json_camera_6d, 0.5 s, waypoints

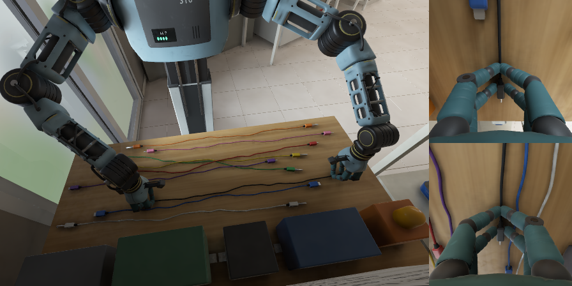R -237 200 679, 3 59 81, 14 80 -59, 0, tips 19 -4 131, 19 5 132, -19 12 131, -19 -11 131. L 455 111 712, 4 59 81, -13 -80 59, 0, tips 18 4 132, 19 -6 132, -19 -11 131, -19 12 131. Base. Camera 674, -4 -59 -81
{"right": {"position": [-0.237, 0.200, 0.679], "rotation": [0.990, -0.129, 0.056, 0.137, 0.797, -0.588], "gripper": 0.000, "thumb": [0.019, -0.004, 0.131], "index": [0.019, 0.005, 0.132], "middle": [-0.019, 0.012, 0.131], "ring": [-0.019, -0.011, 0.131]}, "left": {"position": [0.455, 0.111, 0.712], "rotation": [-0.991, 0.129, -0.044, -0.130, -0.798, 0.589], "gripper": 0.000, "thumb": [0.018, 0.004, 0.132], "index": [0.019, -0.006, 0.132], "middle": [-0.019, -0.011, 0.131], "ring": [-0.019, 0.012, 0.131]}, "base": [0.000, 0.000, 0.000]}

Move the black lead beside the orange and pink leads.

{"right": {"position": [-0.236, 0.163, 0.656], "rotation": [0.990, -0.128, 0.058, 0.138, 0.798, -0.587], "gripper": 0.000, "thumb": [0.019, 0.023, 0.113], "index": [0.019, -0.035, 0.099], "middle": [-0.019, -0.028, 0.102], "ring": [-0.019, 0.027, 0.102]}, "left": {"position": [0.455, 0.075, 0.691], "rotation": [-0.991, 0.128, -0.043, -0.129, -0.801, 0.585], "gripper": 0.000, "thumb": [0.019, -0.024, 0.112], "index": [0.019, 0.034, 0.099], "middle": [-0.019, 0.028, 0.102], "ring": [-0.019, -0.026, 0.104]}, "base": [0.000, 0.000, 0.000]}
